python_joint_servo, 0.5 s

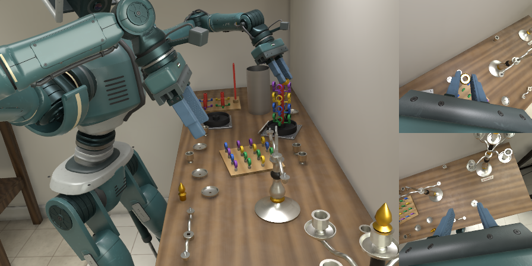R joints 134 65 -107 119 -78 81 37, 434 -254 1183, 41 12 -90, 27 -96 0, 52. L joints 117 81 -109 117 -90 59 12, 480 321 1091, 54 -25 -80, -43 -90 -1, 23. Torso joints 428. Base. Camera 684 -807 1439, -38 83 -41, 92 37 -10
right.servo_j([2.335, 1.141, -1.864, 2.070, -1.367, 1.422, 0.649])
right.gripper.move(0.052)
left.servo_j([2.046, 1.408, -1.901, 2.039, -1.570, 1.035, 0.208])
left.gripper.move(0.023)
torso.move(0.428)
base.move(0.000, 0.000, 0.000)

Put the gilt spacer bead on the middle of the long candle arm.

right.servo_j([2.335, 1.141, -1.864, 2.069, -1.366, 1.423, 0.648])
left.servo_j([2.040, 1.120, -1.915, 2.139, -1.661, 0.958, 0.516])
left.gripper.move(0.000)
